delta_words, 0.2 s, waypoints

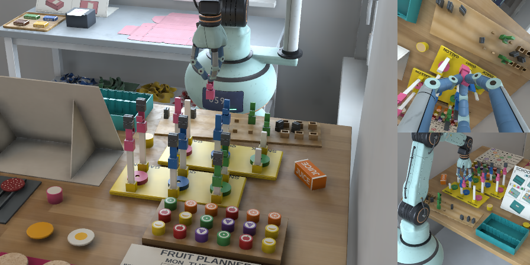R 39 645 1582, 2 100 0, 98 -2 -22, 6, tips 0 -11 145, 10 5 145, -9 5 145. Base. Camera 862, 1 46 89, 100 -1 0

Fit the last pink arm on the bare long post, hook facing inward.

R left 38 up 28 near 16 cw 1 close 6t500506497i488494493m511494493 B500500500
